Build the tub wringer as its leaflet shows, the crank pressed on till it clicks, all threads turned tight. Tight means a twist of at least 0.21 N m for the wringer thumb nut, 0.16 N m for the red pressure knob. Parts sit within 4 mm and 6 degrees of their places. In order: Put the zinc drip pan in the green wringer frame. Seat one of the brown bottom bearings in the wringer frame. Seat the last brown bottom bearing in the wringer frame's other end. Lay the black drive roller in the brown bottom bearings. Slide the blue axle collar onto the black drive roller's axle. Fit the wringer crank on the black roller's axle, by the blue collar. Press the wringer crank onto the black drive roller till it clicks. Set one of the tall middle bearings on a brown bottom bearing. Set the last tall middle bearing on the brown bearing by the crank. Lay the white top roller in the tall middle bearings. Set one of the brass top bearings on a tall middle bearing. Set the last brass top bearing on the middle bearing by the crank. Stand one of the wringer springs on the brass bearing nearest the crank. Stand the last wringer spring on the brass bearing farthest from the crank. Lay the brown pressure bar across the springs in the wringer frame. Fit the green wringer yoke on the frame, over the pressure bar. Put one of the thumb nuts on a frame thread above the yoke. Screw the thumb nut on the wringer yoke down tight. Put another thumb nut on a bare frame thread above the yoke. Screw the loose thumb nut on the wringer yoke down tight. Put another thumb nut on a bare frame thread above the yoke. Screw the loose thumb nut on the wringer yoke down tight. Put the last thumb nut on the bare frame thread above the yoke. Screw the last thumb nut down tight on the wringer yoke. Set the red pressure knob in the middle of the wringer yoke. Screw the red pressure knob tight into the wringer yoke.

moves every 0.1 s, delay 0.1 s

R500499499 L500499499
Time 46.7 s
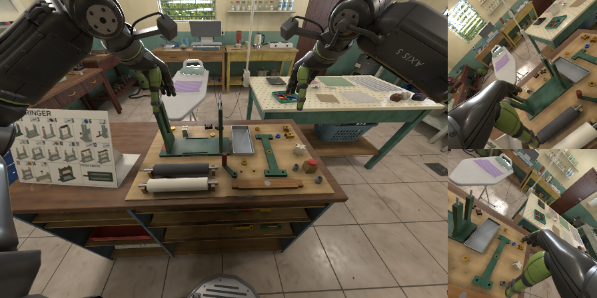C543 R550547358500600500509500600096t515488623i521606624m504606625r487607622l472604602e599528284 L453546350500600499491499400096t515512623i521394624m504394625r487393622l472396602e391534294 E505543

hold
R499501498499500502500
R497504497499500505500
R495508497498500508500
R493511497497500511500
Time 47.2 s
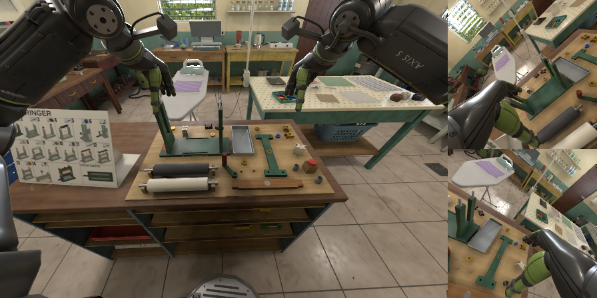C543 R549549358495600498509502600096t515488623i521606624m504606625r487607622l472604602e600529284 L453546350500600499491499400096t515512623i521394624m504394625r487393622l472396602e392534294 E505543

R491513496495500515500e507510498
R489514495494500518500e509511496
R488514493493502521500e510516496
R486513492492503524500e511519495
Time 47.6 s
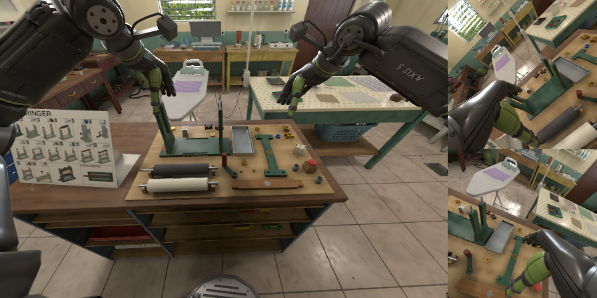C543 R544555356472596491508512599096t515488623i521606624m504606625r487607622l472604602e603533283 L453546350500600499491499400096t515512623i521394624m504394625r487393622l472396602e391534294 E505543

R486511491490504528500e513519492
R486508491489506531500e514520490
R488503491487508533500e514521489
R490496492486509535500e513522489
